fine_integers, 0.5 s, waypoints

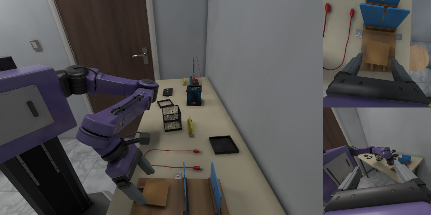R 352 -173 301, 2 100 -7, 100 -3 -4, 94. L 500 173 48, 39 22 -89, 49 -87 0, 81. Base. Camera 749 7 444, -60 65 -47, 76 64 -9
35221,-17296,30103,-13005,-12138,-11615,9400,50018,17341,4799,-28471,-7469,-6773,8099,0,0,0

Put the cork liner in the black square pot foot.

35216,-17281,30107,-13003,-12139,-11615,9400,50350,17558,2696,-28478,-7443,-6799,7499,-12,1,3
